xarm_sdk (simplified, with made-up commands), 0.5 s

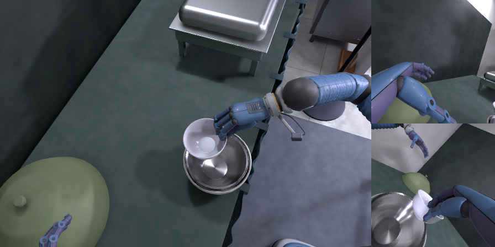R 666 -264 989, 40 26 -88, 75 46 47, 1, tips 15 33 144, 23 50 142, 6 50 142, -10 56 137. L 839 125 1108, 6 -86 -50, -94 11 -31, 116, tips 15 27 139, 23 -111 142, 6 -111 142, -11 -111 137. Camera 611 72 1702, 23 -41 -88, -92 -38 -6
right.set_servo_cartesian([666.4, -263.9, 989.4, 151.7, -0.4, 122.1])
right.set_gripper_position(11)
right.move_thumb(14.6, 33.4, 144.5)
right.move_index(23.1, 50.0, 142.2)
right.move_middle(6.2, 49.8, 142.2)
right.move_ring(-10.1, 55.8, 136.8)
left.set_servo_cartesian([839.4, 124.7, 1108.1, -148.1, -54.1, -123.3])
left.set_gripper_position(850)
left.move_thumb(15.1, 26.8, 138.8)
left.move_index(23.1, -110.9, 142.2)
left.move_middle(6.0, -110.8, 142.1)
left.move_ring(-10.6, -111.5, 137.5)

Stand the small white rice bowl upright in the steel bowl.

right.set_servo_cartesian([627.2, -243.3, 989.8, 151.7, -1.0, 123.3])
right.set_gripper_position(0)
right.move_thumb(18.3, 63.5, 139.4)
right.move_index(19.6, 33.1, 133.8)
right.move_middle(5.5, 39.7, 137.0)
right.move_ring(-10.0, 53.3, 135.8)
left.set_servo_cartesian([839.6, 124.7, 1107.9, -148.0, -54.1, -123.4])
